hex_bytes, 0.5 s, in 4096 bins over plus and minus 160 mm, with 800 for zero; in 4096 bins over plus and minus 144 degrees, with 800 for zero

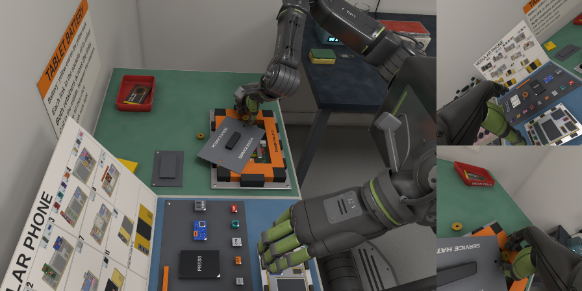R 126 665 753, 0 100 1, -40 -1 91, 31, tips 14 24 125, 24 70 125, 6 69 125, -10 41 65, -22 40 57. L 158 462 244, 0 100 0, 100 0 3, 96, tips 15 12 123, 21 -106 124, 4 -106 125, -13 -107 122, -28 -104 102. Base. Camera 710, 5 73 69, 100 -7 0

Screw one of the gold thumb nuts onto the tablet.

7F27FF781800800800ADF80C8087FF80080080080080080080080080C8097F381A800800800800800800000800800800800800800800800800800800800800800800800800800
